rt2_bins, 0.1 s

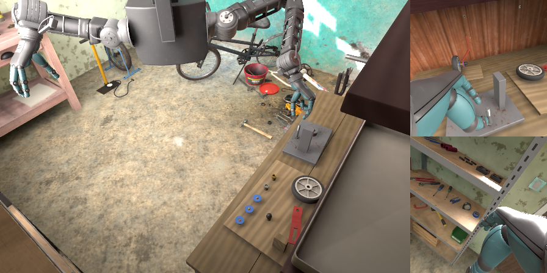R 454 -396 403, 9 12 -99, 85 -53 1, 96, tips 15 -12 123, 21 106 124, 4 106 125, -13 107 122. L 387 515 125, 35 -22 -91, -59 -81 -3, 15, tips 15 -26 124, 16 -68 125, 6 -43 74, -10 -40 66. Base. Camera 1237 128 882, -71 -1 -70, 5 100 -6

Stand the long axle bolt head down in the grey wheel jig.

0 128 128 128 128 128 128 0 128 128 128 128 128 128 128 128 128 128 128 128 133 128 122 128 128 128 214 128 128 128 128 128 128 128 128 128 128 128 128 128 128 128
